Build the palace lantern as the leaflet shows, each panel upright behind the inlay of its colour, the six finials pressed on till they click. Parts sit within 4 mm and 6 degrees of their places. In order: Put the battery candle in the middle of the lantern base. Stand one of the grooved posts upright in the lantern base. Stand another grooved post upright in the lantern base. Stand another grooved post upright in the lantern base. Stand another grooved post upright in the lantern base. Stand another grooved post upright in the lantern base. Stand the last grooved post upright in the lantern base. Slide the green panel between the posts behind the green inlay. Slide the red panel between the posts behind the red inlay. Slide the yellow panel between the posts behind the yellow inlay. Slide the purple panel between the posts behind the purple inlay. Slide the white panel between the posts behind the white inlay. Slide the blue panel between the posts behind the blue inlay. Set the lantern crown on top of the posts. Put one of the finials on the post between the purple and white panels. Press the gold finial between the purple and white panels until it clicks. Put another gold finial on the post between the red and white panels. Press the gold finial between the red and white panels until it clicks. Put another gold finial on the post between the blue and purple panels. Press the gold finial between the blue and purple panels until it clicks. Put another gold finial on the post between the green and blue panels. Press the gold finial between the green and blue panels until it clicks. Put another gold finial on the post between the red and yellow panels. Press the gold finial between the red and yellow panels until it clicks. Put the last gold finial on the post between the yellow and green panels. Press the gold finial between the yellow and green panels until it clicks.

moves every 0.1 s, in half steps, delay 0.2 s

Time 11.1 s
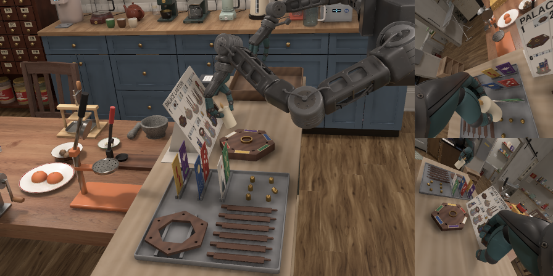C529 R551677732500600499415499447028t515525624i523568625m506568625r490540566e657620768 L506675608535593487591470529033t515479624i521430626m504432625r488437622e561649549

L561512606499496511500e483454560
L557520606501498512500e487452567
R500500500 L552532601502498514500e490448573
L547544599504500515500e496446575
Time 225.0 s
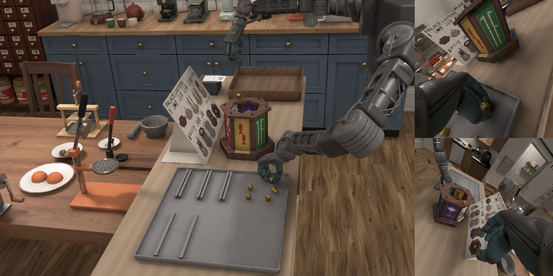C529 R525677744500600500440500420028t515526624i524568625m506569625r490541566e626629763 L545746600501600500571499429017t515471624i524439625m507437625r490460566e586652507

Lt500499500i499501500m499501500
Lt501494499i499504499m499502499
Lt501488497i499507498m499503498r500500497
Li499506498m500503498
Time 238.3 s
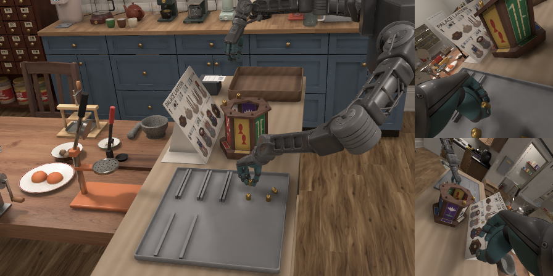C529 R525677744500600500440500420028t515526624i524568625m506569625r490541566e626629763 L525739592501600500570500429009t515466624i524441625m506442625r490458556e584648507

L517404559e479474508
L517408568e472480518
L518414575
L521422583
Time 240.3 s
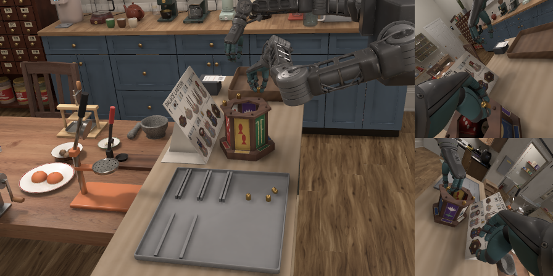C529 R525677744500600500440500420028t515526624i524568625m506569625r490541566e626629763 L544690681501600499570499429009t515466624i523441625m506442625r490458556e558643573

L500504500
hold
hold
hold
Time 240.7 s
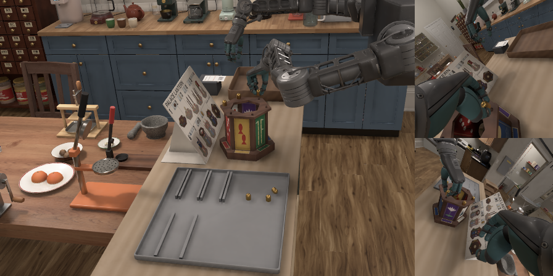C529 R525677744500600500440500420028t515526624i524568625m506569625r490541566e626629763 L544694683500600500571500429009t515466624i523441625m506442625r490458556e559645574

L500508500500502500500
L500518500
L500520500
L500518500
L500512500
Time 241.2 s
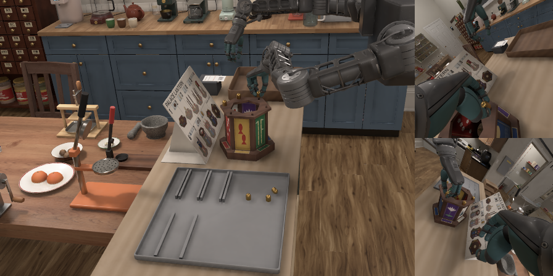C529 R525677744500600500440500420028t515526624i524568625m506569625r490541566e626629763 L544697683500600500570500429009t515466624i523441625m506442625r490458556e559646573

L500508500
hold
hold
hold
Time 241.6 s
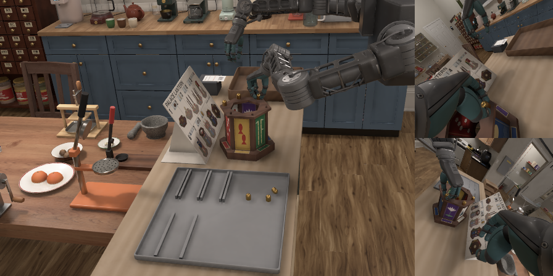C529 R525677744500600500440500420028t515526624i524568625m506569625r490541566e626629763 L544699683500600500570500429009t515466624i523441625m506442625r490458556e560647573

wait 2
Lt501494498i500503499m500503499
Lt500499500i500501500m500501500
Lt500502500i500498500m500498500
Lt500504500i500496500m500496500
Li500495500m500495500
Lt500503500m500497500
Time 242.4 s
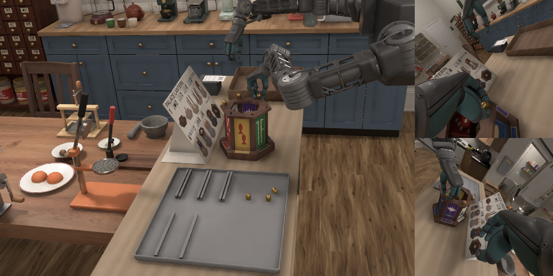C529 R525677744500600500440500420028t515526624i524568625m506569625r490541566e626629763 L544699683500600500570500429012t515468624i524441625m506442626r490458556e560647573

Lt500501500m500497500r500501504
Lr500502506
L500492500m500498500r500502507
L499476502r500501506
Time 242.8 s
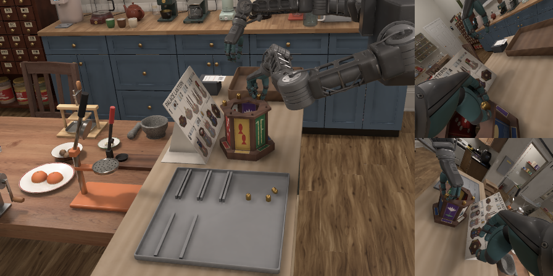C529 R525677744500600500440500420028t515526624i524568625m506569625r490541566e626629763 L544699683500600500570500429020t515471624i524436625m506437625r490458558e560647573

L499470502
L500476500r500500502
L500486500t500495500i500505500m500505500r500500501
hold
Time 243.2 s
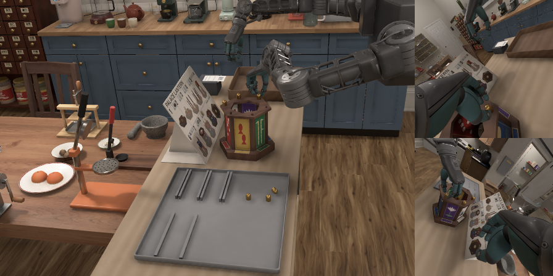C529 R525677744500600500440500420028t515526624i524568625m506569625r490541566e626629763 L544694683500600500570500428021t515471624i524436625m506435625r490460565e559645574

Li500505500m500505500
Lt500496500i500506500m500505500
Lt500496500i500505500m500505500
Lt500496500i500506500m500506500
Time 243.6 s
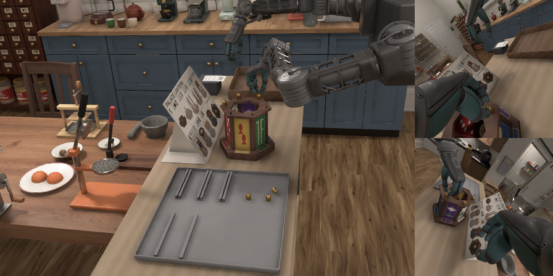C529 R525677744500600500440500420028t515526624i524568625m506569625r490541566e626629763 L544693683500600500570500429011t515467624i524441626m506440626r490460566e559645574

Lt500496500i500506500m500506500
Lt500496500
L501506498t500496500
L503514499t500496500e498496499
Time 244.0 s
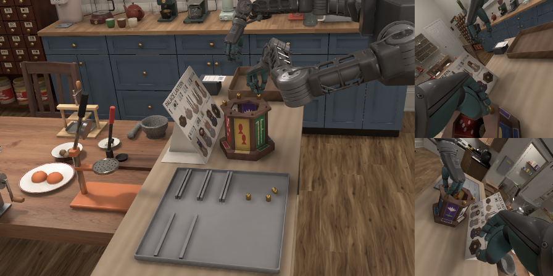C529 R525677744500600500440500420028t515526624i524568625m506569625r490541566e626629763 L544693683500600500570500429000t515462624i524448626m506448626r490460566e559645574

L503520499t500496499i499503499m500503499e500502500
L504526495498500499500t501492497i498505498m500504498r500499498
L507530494t501488495i498506497m500506497r500500497
L507530494t501487495i498508497m499507497r500500497
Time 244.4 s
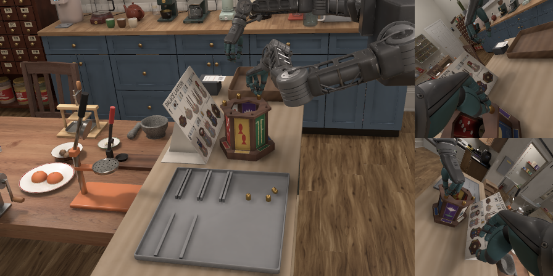C529 R525677744500600500440500420028t515526624i524568625m506569625r490541566e626629763 L544694684500600501570501428000t515460625i524450626m506450625r490460566e559644574

L508532493t500493498i499506498m500504499r500500497
Lr500500497
hold
hold
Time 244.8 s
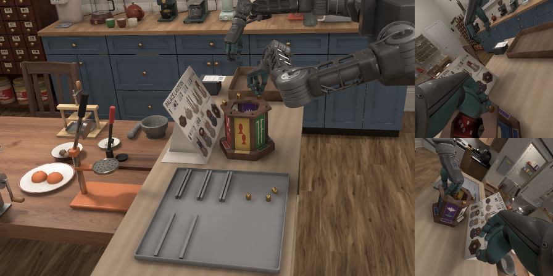C529 R525677744500600500440500420028t515526624i524568625m506569625r490541566e626629763 L544695684500600501570501428000t516458624i525450626m506452624r490459562e559645573

L503508495
L497486492t500495498i498504498r500499500
L489470475t500499499i499501499m500501499
L482460454t500507500i500491501m500492500r500500502
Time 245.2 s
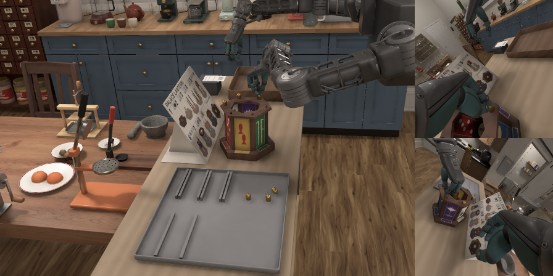C529 R525677744500600500440500420028t515526624i524568625m506569625r490541566e626629763 L544695683500600500570500428000t516459624i525450626m506452625r490460560e559645573

L478476424t500519501i501481501m500484501r500501504e493484426
L479496402t499516501i500482501m501480502r500501504e499490402
L479508389i499487499m500486500r500500503e509496391
L479516384i499495499r500500502e518500389
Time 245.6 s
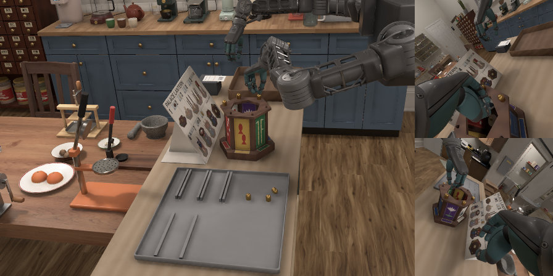C529 R525677744500600500440500420028t515526624i524568625m506569625r490541566e626629763 L540689671500600500570500429016t516470625i525438626m507440625r490460563e557642564

L479524384e527502389
L482528383e535498391
L482532383e543498399
L481536385e550496402
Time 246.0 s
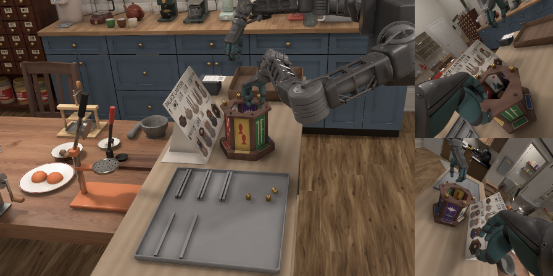C529 R525677744500600500440500420028t515526624i524568625m506569625r490541566e626629763 L536693646500600500570500428031t515476625i524430625m507430625r490460566e561642540

L482542388e553492410
L481544390
L480550391
L481554394
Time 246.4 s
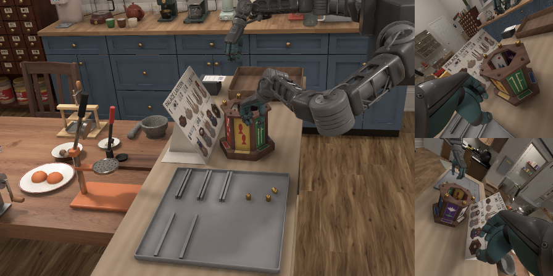C529 R525677744500600500440500420028t515526624i524568625m506569625r490541566e626629763 L532701621501600500570499429031t515476625i524430625m507430625r490460566e571641518

L479560398
L478568401
L479576408
L479584417e520502485
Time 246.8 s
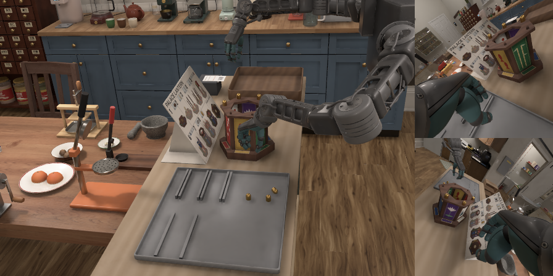C529 R525677744500600500440500420028t515526624i524568625m506569625r490541566e626629763 L527713598501600500570499429031t515476625i524430625m507430625r490460566e583640504

L478588433
L480586449
L487570467
L491544481
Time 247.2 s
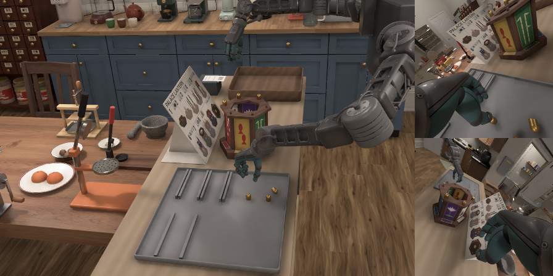C529 R525677744500600500440500420028t515526624i524568625m506569625r490541566e626629763 L523729583501600500570499429031t515476625i524430625m507430625r490460566e589641500

L495522491
hold
hold
hold
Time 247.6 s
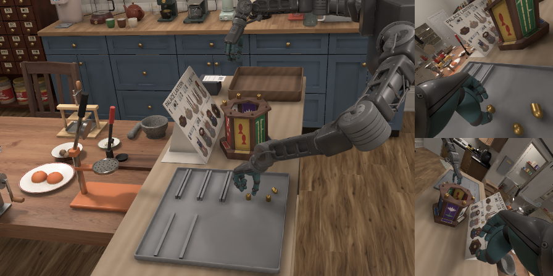C529 R525677744500600500440500420028t515526624i524568625m506569625r490541566e626629763 L521740578501600500570499429031t515476625i524430625m507430625r490460566e588644502

L500500500
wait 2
L499512502
L499524502
L500526500
L500524500
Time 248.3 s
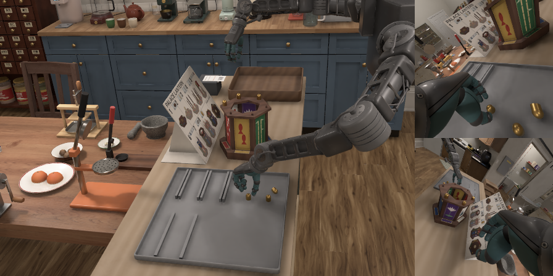C529 R525677744500600500440500420028t515526624i524568625m506569625r490541566e626629763 L521740578501600500570499429031t515476625i524430625m507430625r490460566e588645502

L500518500
L500510500t500493500i500504500m500504500
L500504500
Lt500493499i500504500m500504500
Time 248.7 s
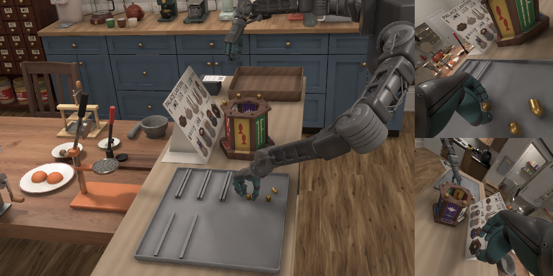C529 R525677744500600500440500420028t515526624i524568625m506569625r490541566e626629763 L521745578501600500570499429031t515476625i524430625m507430625r490460566e587647504

Lt500495499i500504500m500504500
Lt500496500i500504500m500504500
Li500504500m500504500
Lt500497500i500504500m500504500
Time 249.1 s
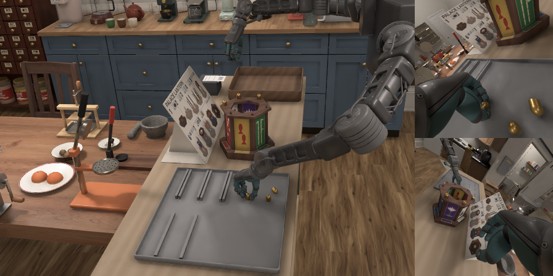C529 R525677744500600500440500420028t515526624i524568625m506569625r490541566e626629763 L521746578501600500570499429018t515468624i524435625m507435625r490460566e587647504

Lt500498500i500505500m500505500
Lt500501500i500503500m500499500
Lt500494498i499501499m499501499
Lt501489496i499502498m499503498r500499498
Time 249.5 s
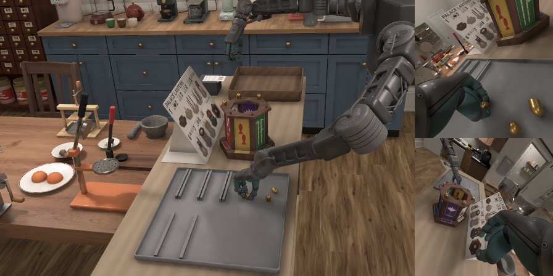C529 R525677744500600500440500420028t515526624i524568625m506569625r490541566e626629763 L521746578501600500570499429013t515467625i524439626m507439626r490460566e587647504

Lt502487496i499503498m500505498r500500497
Lt501492498r500500497
Li499505499r500500497
Lr500500497
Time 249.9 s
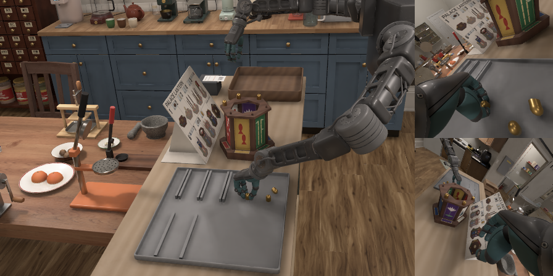C529 R525677744500600500440500420028t515526624i524568625m506569625r490541566e626629763 L521746578501600500570499429011t515464624i524439625m506439625r490459564e587647504

hold
Lt501492498r500499497
L500496500
L503468504t501491497r500499497
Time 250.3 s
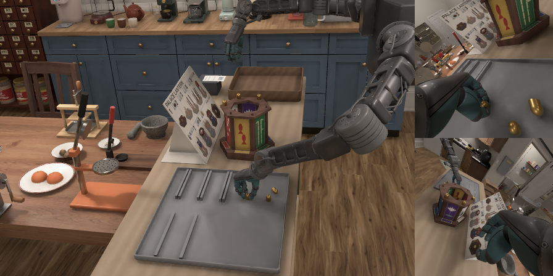C529 R525677744500600500440500420028t515526624i524568625m506569625r490541566e626629763 L521746578501600500570499429010t515465624i524440625m507439625r490460561e587647504

L506436511r500499498
L514416526r500499498
L523410546t501491497r500499499e505470485
L529410562i499505498m499505498
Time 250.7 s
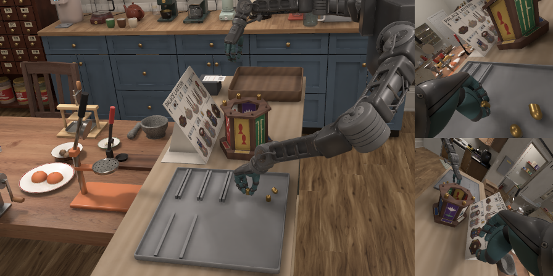C529 R525677744500600500440500420028t515526624i524568625m506569625r490541566e626629763 L522739579501600500570499429010t515464624i524440625m507439625r490458557e588645502

L530414573t501489497i499506498
L533422581
L535428587m500505498
L533432590
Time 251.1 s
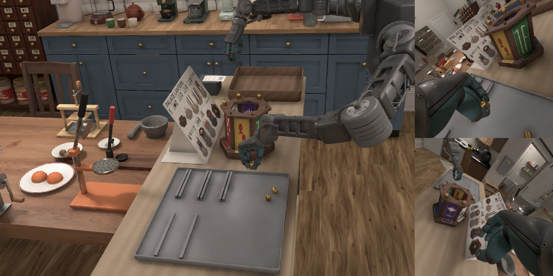C529 R525677744500600500440500420028t515526624i524568625m506569625r490541566e626629763 L527720591501600500570499429010t515464624i523440625m506439625r490457556e588640501

L531436594e453502544
L531444598e448504555
L533448599e445506565
L532452601e446508574
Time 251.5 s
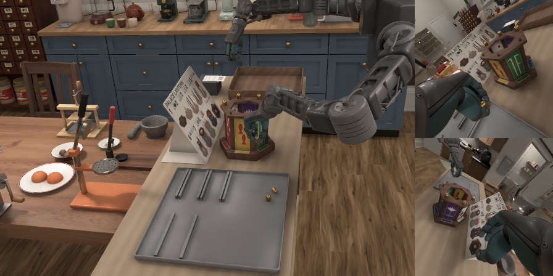C529 R525677744500600500440500420028t515526624i524568625m506569625r490541566e626629763 L535705611501600500570499429010t515464624i524440625m506439625r490457556e580641508

L531456603e447508581
L530462607e450510594
L529468608502500501500e455506596
L528476606e463504604
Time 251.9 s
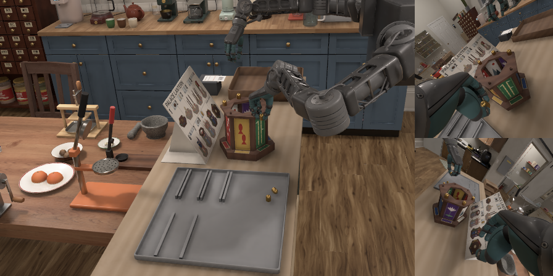C529 R525677744500600500440500420028t515526624i524568625m506569625r490541566e626629763 L541696630501600499570499429010t515464624i524440625m506439625r490457556e568642524

L523488597e472506597
L517508576
L511522552
L505524527
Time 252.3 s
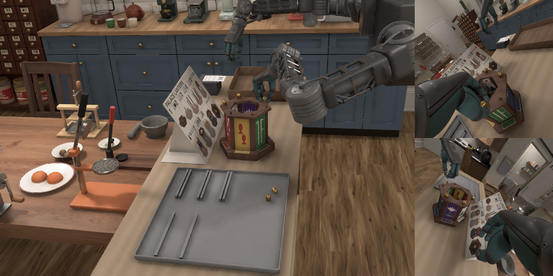C529 R525677744500600500440500420028t515526624i524568625m506569625r490541566e626629763 L547689655501600500570500429010t515464624i524440625m506439625r490457556e560644546

L502518510
L500510500
hold
L500502500
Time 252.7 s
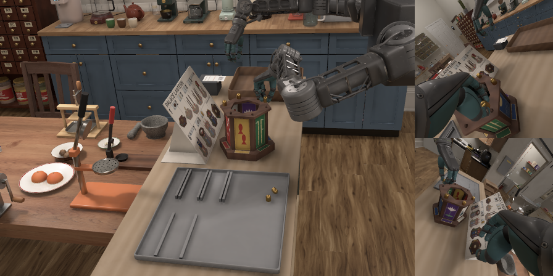C529 R525677744500600500440500420028t515526624i524568625m506569625r490541566e626629763 L549694663500600500570500429010t515464624i524440625m506439625r490457556e559647553

hold
hold
hold
L501508498
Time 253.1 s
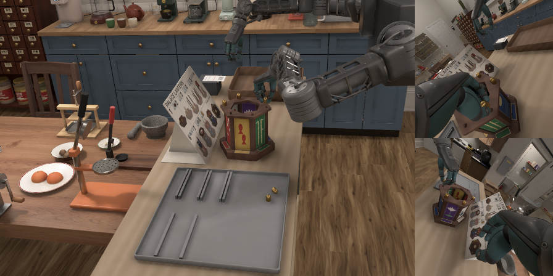C529 R525677744500600500440500420028t515526624i524568625m506569625r490541566e626629763 L549694663500600500570500429010t515464624i524440625m506439625r490457556e560647553

L499516497498500499500
L498520499
L499516502
L500510500
L500506500
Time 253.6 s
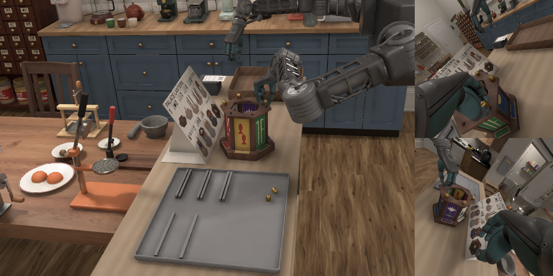C529 R525677744500600500440500420028t515526624i524568625m506569625r490541566e626629763 L549696662501600499570499429010t515464624i524440625m506439625r490457556e560648553

hold
hold
hold
hold
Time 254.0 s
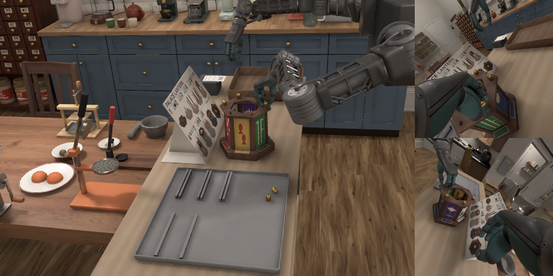C529 R525677744500600500440500420028t515526624i524568625m506569625r490541566e626629763 L549699662501600499570499429010t515464624i524440625m506439625r490457556e560649553

hold
Lt501495498i500503499m500503499
Lt500499500i500501500m500501500
Lt500502500i500498500m500498500
Lt500503500i500496500m500496500
hold
Lm500498500
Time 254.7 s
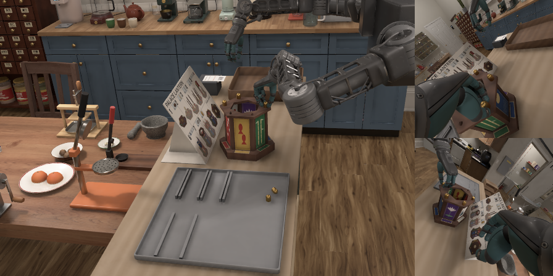C529 R525677744500600500440500420028t515526624i524568625m506569625r490541566e626629763 L549699662501600499570499429012t514466624i524439625m506439625r490457556e560649553

Lt500501500i499500500m500501500
Lt500502500i500501500m500501500r500500501
L500492500i500500501m500500501r500501505
L500478500t501502500i500499500m500499500r500503506
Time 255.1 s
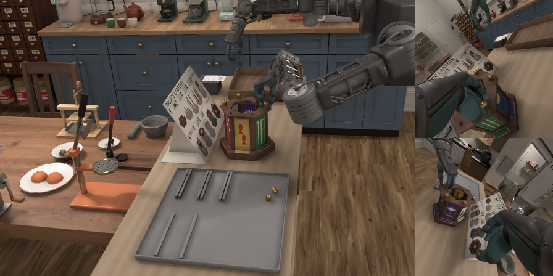C529 R525677744500600500440500420028t515526624i524568625m506569625r490541566e626629763 L549699662501600499570499429017t514468624i523436625m506436625r490457556e560649553

L499472502i500499500r500502507
L499476502r500501505
L502486501t500496500i500504500m500505500r500500504
Lm500504500
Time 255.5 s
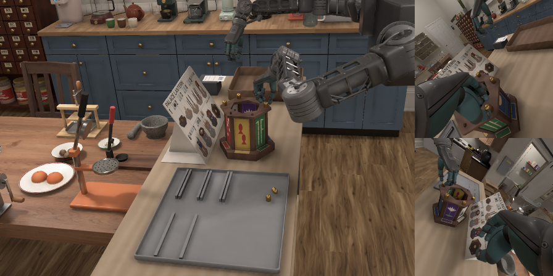C529 R525677744500600500440500420028t515526624i524568625m506569625r490541566e626629763 L549694663501600499570499429020t515471624i524436625m506436625r490460563e560648553

Lt500496500i500505500m500505500
Lt500496500i500505500m500505500
Li500505500
Lt500497500i500505500m500505500
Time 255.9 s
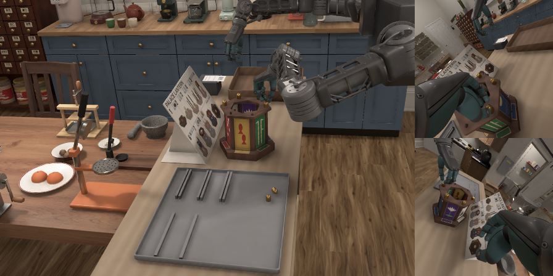C529 R525677744500600500440500420028t515526624i524568625m506569625r490541566e626629763 L549693663501600499570499429012t515467624i524440625m506440625r490460566e559647553

Lt500496500i500505500m500505500
Lt500496500i500505500m500505500
Lt500496500i500504500m500504500
Lt500496500
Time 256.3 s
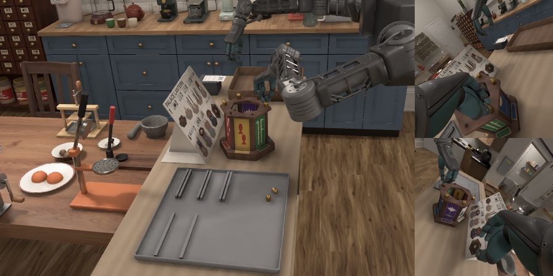C529 R525677744500600500440500420028t515526624i524568625m506569625r490541566e626629763 L549693663501600499570499429001t515462624i524446626m506447625r490460566e559647553

L500506500t500499500m500501500
L501514498t500495498i499504498m500503498r500500499e501500498
L503520499t501490496i498506497m500505497r500500497e502502496
L504524495t501486495i498506497m500506497
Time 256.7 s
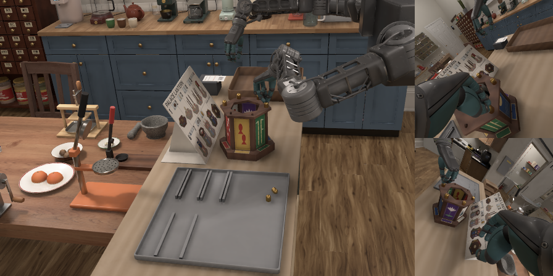C529 R525677744500600500440500420028t515526624i524568625m506569625r490541566e626629763 L549694663501600499570499429000t515460625i524449626m506449626r490460566e560647553

L507528494t501489497i498506499m500504499r500500497
L507530494t500493498i499504499m500502500r500500497
L507532494t500494498
Lr500499498
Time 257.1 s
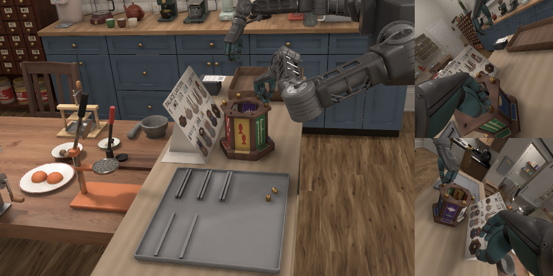C529 R525677744500600500440500420028t515526624i524568625m506569625r490541566e626629763 L549695663500600501570501428000t516458624i524449626m506452624r490460563e560647553

hold
hold
L503508495499500497500
L498486490500502496500t500495499i499503499
L492470474503508495500t500499500i500501500
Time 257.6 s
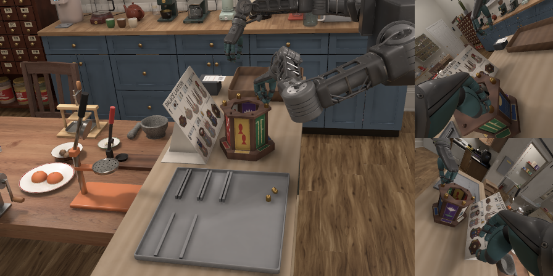C529 R525677744500600500440500420028t515526624i524568625m506569625r490541566e626629763 L549695663500600501570501428000t516459624i524450625m506453623r490459560e560647553

L487462452505510494500t500507500i501491501m500492500r500501502
L485478423508510493500t499519500i502481500m500482500r500501504e518480409
L488502402505510494500t499516500i500483500m500484501r500501505e531484391
L490516389504508495500i499487499m500487501e545490389
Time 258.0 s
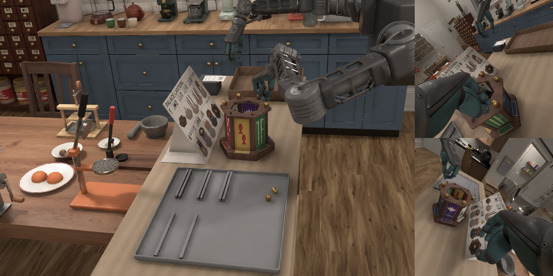C529 R525677744500600500440500420028t515526624i524568625m506569625r490541566e626629763 L548690657504600502566499425000t516460624i524448626m507450624r490459561e560645546

L492526388i499494499e555492391
L494534389501502498500m500496500r500500501e560488400
L494540389
L493544391
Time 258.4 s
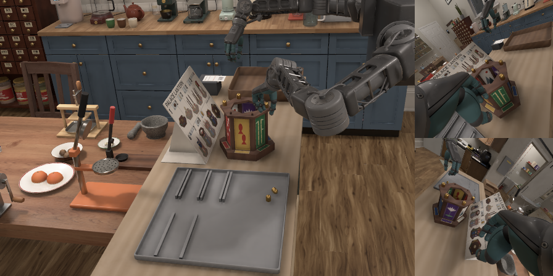C529 R525677744500600500440500420028t515526624i524568625m506569625r490541566e626629763 L545693632507600506562500422030t515476624i524430626m507431625r490460565e569642522

L493548393
L493552397498498499500
L491558401497496501500
L491566405496496503500
